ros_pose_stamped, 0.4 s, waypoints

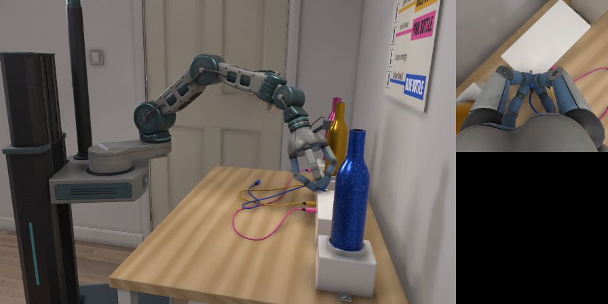R 669 -316 88, 23 -51 -83, -89 24 -39, 9, tips 0 -11 153, 7 0 152, 0 17 156, -18 0 156. Base. Camera 298 -1216 409, 12 96 -24, 99 -12 2
pose: {position: {x: 0.6691, y: -0.3162, z: 0.0880}, orientation: {x: 0.546, y: -0.785, z: 0.288, w: 0.053}}
gripper: {position: 0.0091}
thumb: {thumb_x: 0.0000, thumb_y: -0.0110, thumb_z: 0.1527}
index: {index_x: 0.0072, index_y: 0.0000, index_z: 0.1516}
middle: {middle_x: 0.0000, middle_y: 0.0171, middle_z: 0.1561}
ring: {ring_x: -0.0183, ring_y: 0.0000, ring_z: 0.1565}
base: {forward: 0.0000, left: 0.0000, turn_left: 0.000}

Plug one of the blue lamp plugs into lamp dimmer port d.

pose: {position: {x: 0.6672, y: -0.3150, z: 0.0995}, orientation: {x: 0.548, y: -0.784, z: 0.288, w: 0.053}}
gripper: {position: 0.0000}
thumb: {thumb_x: 0.0000, thumb_y: -0.0020, thumb_z: 0.1475}
index: {index_x: -0.0075, index_y: 0.0000, index_z: 0.1412}
middle: {middle_x: 0.0000, middle_y: -0.0083, middle_z: 0.1401}
ring: {ring_x: 0.0087, ring_y: 0.0000, ring_z: 0.1403}
